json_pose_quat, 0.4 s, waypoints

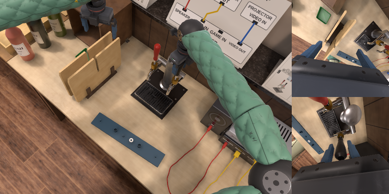R 837 -307 289, 0 0 -100, 85 -53 0, 43. L 875 42 341, 0 0 -100, 0 -100 0, 110. Base. Camera 269 -274 1073, 45 7 -89, 27 -96 6
{"right": {"position": [0.837, -0.307, 0.289], "rotation": [0.000, -0.874, -0.486, 0.000], "gripper": 0.043}, "left": {"position": [0.875, 0.042, 0.341], "rotation": [0.001, -1.000, -0.001, 0.001], "gripper": 0.110}, "base": [0.000, 0.000, 0.000]}

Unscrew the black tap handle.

{"right": {"position": [0.837, -0.308, 0.289], "gripper": 0.003}, "left": {"rotation": [0.001, -1.000, 0.000, 0.001]}}
